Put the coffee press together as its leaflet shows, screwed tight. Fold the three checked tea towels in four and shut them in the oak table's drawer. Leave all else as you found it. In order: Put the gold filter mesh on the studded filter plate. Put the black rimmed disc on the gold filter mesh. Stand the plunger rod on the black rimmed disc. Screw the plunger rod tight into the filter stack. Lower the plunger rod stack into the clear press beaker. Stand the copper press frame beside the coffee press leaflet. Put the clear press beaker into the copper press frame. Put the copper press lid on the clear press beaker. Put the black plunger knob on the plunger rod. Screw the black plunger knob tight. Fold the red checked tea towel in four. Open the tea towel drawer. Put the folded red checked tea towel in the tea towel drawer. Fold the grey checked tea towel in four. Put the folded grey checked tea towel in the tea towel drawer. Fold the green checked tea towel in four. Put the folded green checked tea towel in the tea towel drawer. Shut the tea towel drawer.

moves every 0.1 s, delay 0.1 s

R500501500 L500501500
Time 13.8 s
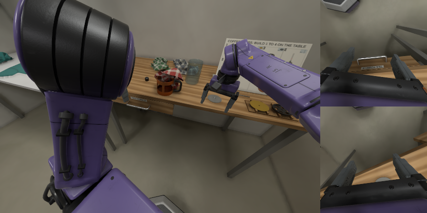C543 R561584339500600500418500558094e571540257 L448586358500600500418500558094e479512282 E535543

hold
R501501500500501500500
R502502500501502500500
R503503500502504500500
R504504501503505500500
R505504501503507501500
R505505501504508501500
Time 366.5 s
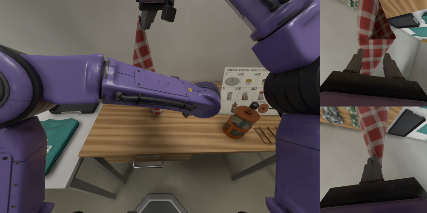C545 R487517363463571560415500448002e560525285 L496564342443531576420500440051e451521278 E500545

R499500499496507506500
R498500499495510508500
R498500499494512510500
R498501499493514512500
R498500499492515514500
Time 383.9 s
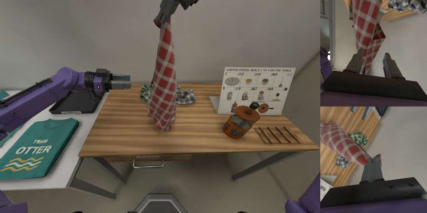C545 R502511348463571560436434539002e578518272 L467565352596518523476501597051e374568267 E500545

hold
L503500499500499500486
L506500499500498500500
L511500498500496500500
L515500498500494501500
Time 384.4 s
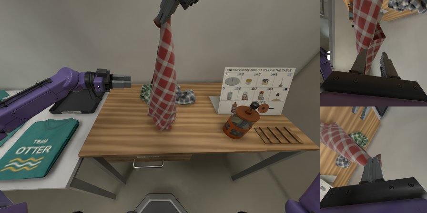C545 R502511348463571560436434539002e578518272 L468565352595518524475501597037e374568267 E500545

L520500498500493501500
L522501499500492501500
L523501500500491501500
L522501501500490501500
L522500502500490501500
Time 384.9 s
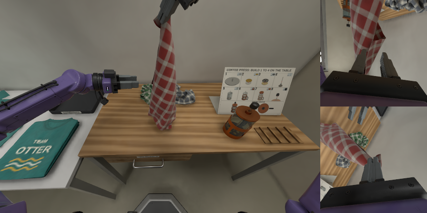C545 R502511348463571560436434539002e578518272 L476565352592519534466500594037e375566267 E500545

L522501503500491501500
L521502504500494501500
L521503505500496501500
L520504507
L520505509
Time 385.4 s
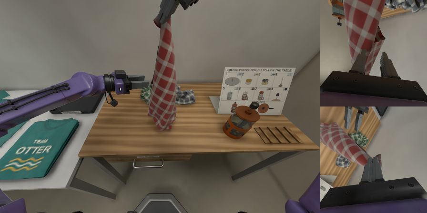C545 R502511348463571560436434539002e578518272 L486565353588520544455500589037e378559270 E500545

L519506510
L517506510
L513505509
L508504506
L504503503
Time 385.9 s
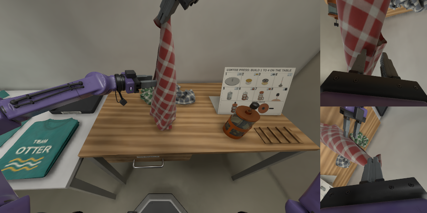C545 R502511348463571560436434539002e578518272 L493567357587521544455500589037e383557277 E500545

hold
hold
hold
hold
hold
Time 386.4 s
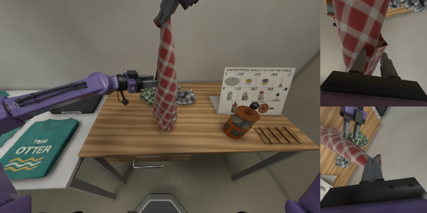C545 R502511348463571560436434539002e578518272 L495568358587521545454500589037e384557278 E500545

hold
hold
hold
hold
hold
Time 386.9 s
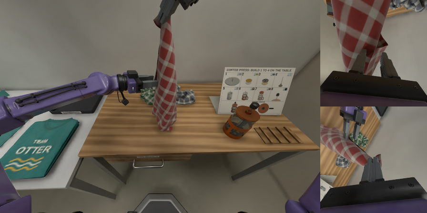C545 R502511348463571560436434539002e578518272 L495568358587521545454500589037e384557278 E500545

hold
hold
hold
hold
hold
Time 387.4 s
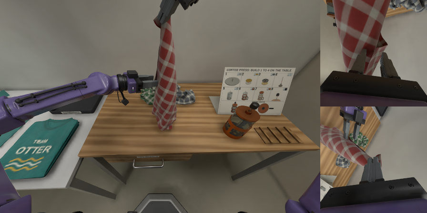C545 R502511348463571560436434539002e578518272 L495568358587521545454500589037e384557278 E500545

hold
hold
hold
hold
hold
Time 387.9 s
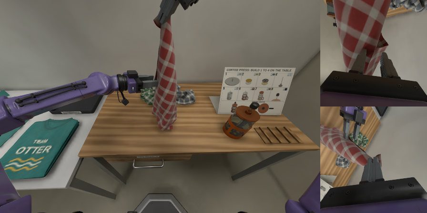C545 R502511348463571560436434539002e578518272 L495568358587521545454500589037e384557278 E500545

hold
hold
hold
hold
hold
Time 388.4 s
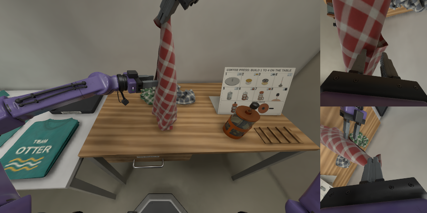C545 R502511348463571560436434539002e578518272 L495568358587521545454500589037e384557278 E500545

hold
hold
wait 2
L503501501
L505502503
L508503504
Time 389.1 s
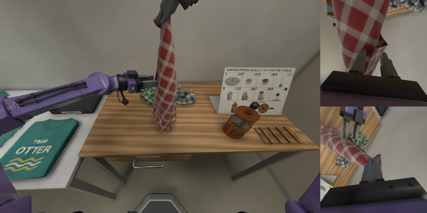C545 R502511348463571560436434539002e578518272 L495568358587520545454500589037e384557278 E500545

L510504505
L511504506
L512504506
L510503505
L508503504
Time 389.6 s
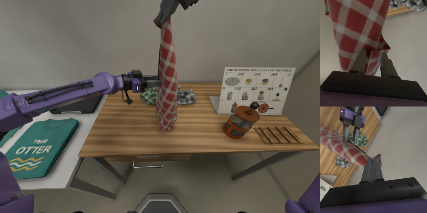C545 R502511348463571560436434539002e578518272 L499569360587521545455500589037e387556281 E500545

hold
L502502501
hold
hold
hold
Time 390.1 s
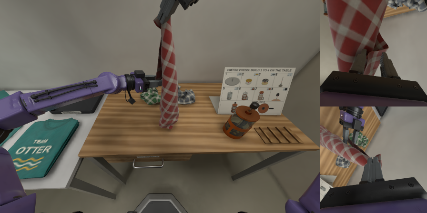C545 R502511348463571560436434539002e578518272 L501570361587520545454500589037e389556283 E500545

hold
hold
hold
hold
hold
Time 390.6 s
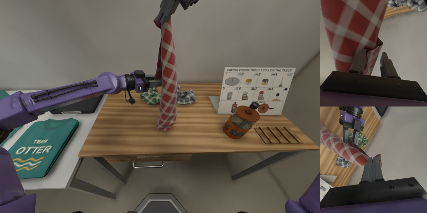C545 R502511348463571560436434539002e578518272 L501570361587521545454500589037e389556283 E500545

hold
hold
hold
hold
hold
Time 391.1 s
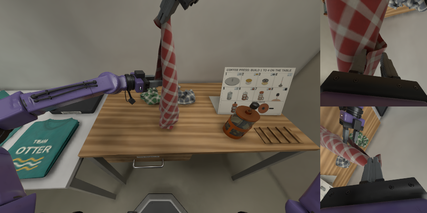C545 R502511348463571560436434539002e578518272 L501570361587521545454500589037e389556283 E500545

hold
hold
hold
hold
hold
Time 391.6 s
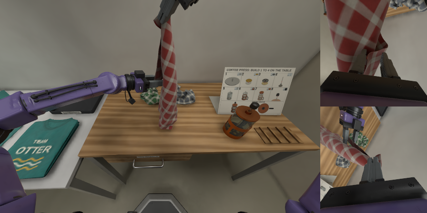C545 R502511348463571560436434539002e578518272 L501570361587521545454500589037e389556283 E500545

hold
hold
hold
hold
hold
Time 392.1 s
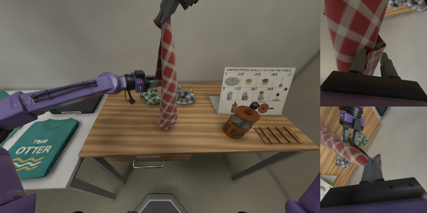C545 R502511348463571560436434539002e578518272 L501570361587521545454500589037e389556283 E500545

hold
hold
hold
hold
hold
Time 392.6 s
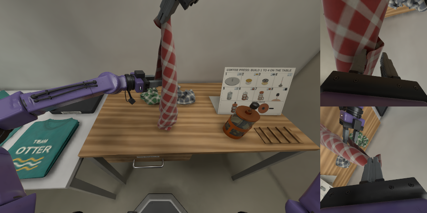C545 R502511348463571560436434539002e578518272 L501570361587521545454500589037e389556283 E500545

hold
hold
hold
hold
hold
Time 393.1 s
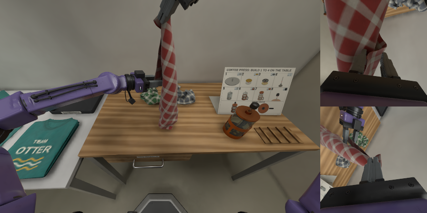C545 R502511348463571560436434539002e578518272 L501570361587521545454500589037e389556283 E500545

hold
hold
L500500499500500500462
hold
hold
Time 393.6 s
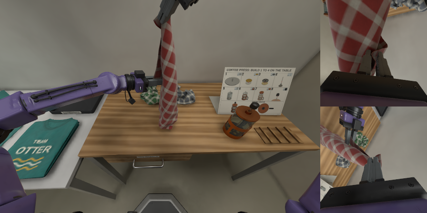C545 R502511348463571560436434539002e578518272 L501570361587521545454500589006e389556283 E500545

L501501500
hold
hold
hold
L500501499
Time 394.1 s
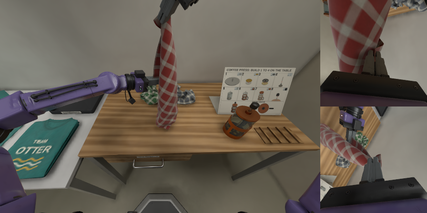C545 R502511348463571560436434539002e578518272 L501569361587521545454500589006e389556283 E500545

hold
hold
L496499499
L491496497
L486492493
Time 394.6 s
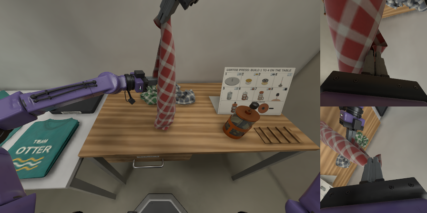C545 R502511348463571560436434539002e578518272 L500569361587520545454500589006e389556283 E500545

L482489490
R500500499 L478487489
L478486488e484504482
L478486489e484506482
L478487491e486503482
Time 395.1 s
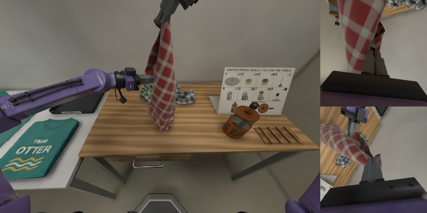C545 R502511348463571560436434539002e578518272 L492564357588521544455500589006e383556277 E500545

L482489491
L486492492
L492495495
hold
hold
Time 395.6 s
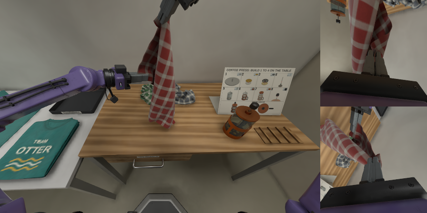C545 R502511348463571560436434539002e578518272 L486560354587520545454500589006e379557270 E500545

hold
hold
hold
hold
L500501500500500500500
